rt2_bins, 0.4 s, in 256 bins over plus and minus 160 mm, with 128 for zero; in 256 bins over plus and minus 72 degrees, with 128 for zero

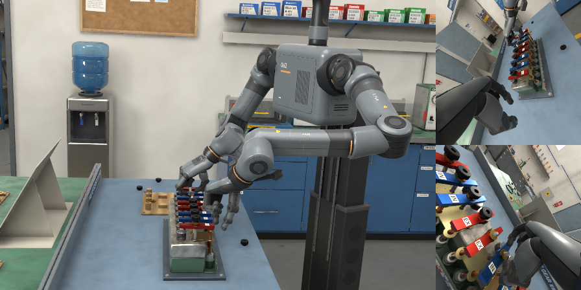R 452 -86 161, 1 -28 -96, 100 -7 3, 16, tips 17 23 108, 26 68 109, 6 44 74, -13 40 66. L 539 299 217, 17 4 -98, -25 97 0, 13, tips 16 -26 123, 25 -67 125, 6 -43 74, -13 -40 67. Base. Camera 1129 1417 719, -44 -87 -23, -89 45 5

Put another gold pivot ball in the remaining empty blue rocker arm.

0 128 127 179 128 128 128 211 128 128 128 128 128 128 128 128 128 128 128 128 128 128 128 128 128 128 221 128 128 128 128 128 128 128 128 128 128 128 128 128 128 128
